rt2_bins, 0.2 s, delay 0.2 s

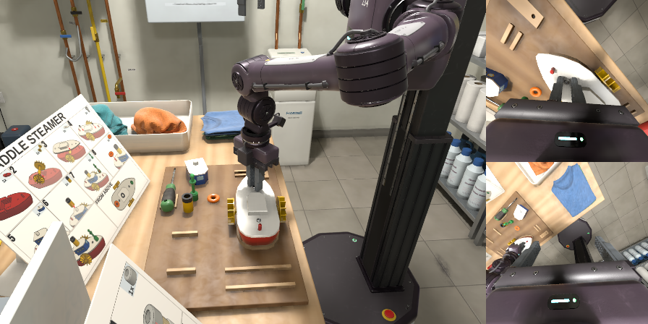R 396 -151 437, 0 0 -100, -53 -85 0, 110. L 417 211 82, 0 -1 -100, -62 79 0, 16. Base. Camera 498 950 615, -6 -84 -53, -100 7 0

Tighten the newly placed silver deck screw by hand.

0 128 128 128 128 128 128 0 129 128 128 128 128 207 219 128 128 128
